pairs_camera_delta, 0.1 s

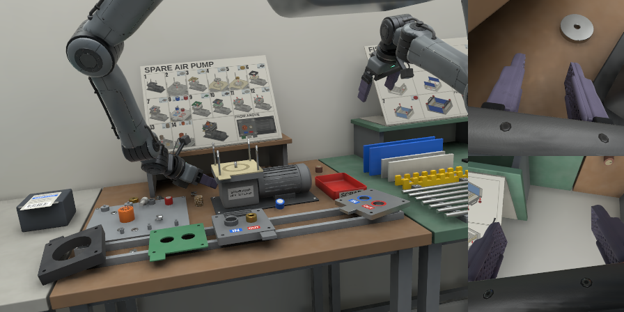R 426 -196 1168, 2 62 78, -88 39 -28, 94. L -79 78 1214, 67 33 67, 64 21 -74, 45. Base. Camera 1268, -9 -97 -24

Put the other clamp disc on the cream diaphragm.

R: position x=+0 y=+0 z=+0 | L: position x=+14 y=-1 z=+14 rotation rx=+7.0 ry=+1.8 rz=-1.5 grip=-26 | base forward=+0 left=+0 turn_left=+0.0
